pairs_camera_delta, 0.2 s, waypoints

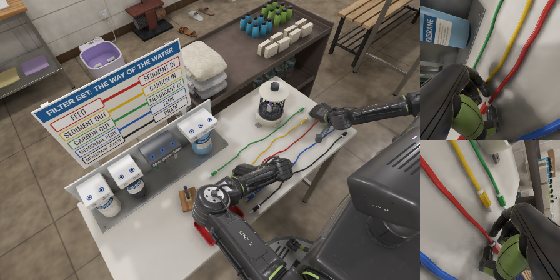R 493 -86 1178, 45 22 87, -62 -62 48, 8, tips 17 31 106, 18 63 108, 6 43 74, -10 40 66, -21 39 60. L 113 178 1026, -33 76 55, 62 62 -48, 8, tips 17 -30 106, 18 -63 107, 6 -44 74, -10 -40 66, -21 -39 60. Base. Camera 947, -7 -57 -82

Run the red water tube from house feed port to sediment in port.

R: position x=+1 y=+2 z=+2 rotation rx=-0.1 ry=+0.0 rz=+0.0 grip=+1 thumb thumb_x=+0 thumb_y=+0 thumb_z=+0 index index_x=+0 index_y=+0 index_z=+1 middle middle_x=+0 middle_y=+0 middle_z=+0 ring ring_x=+0 ring_y=+0 ring_z=+0 little little_x=+0 little_y=+0 little_z=+0 | L: position x=+1 y=+1 z=+1 rotation rx=-0.3 ry=+0.2 rz=+0.0 grip=+1 thumb thumb_x=+0 thumb_y=+0 thumb_z=+1 index index_x=-1 index_y=+0 index_z=+1 middle middle_x=+0 middle_y=+0 middle_z=+0 ring ring_x=+0 ring_y=+0 ring_z=+0 little little_x=+0 little_y=+0 little_z=+0 | base forward=+0 left=+0 turn_left=+0.0
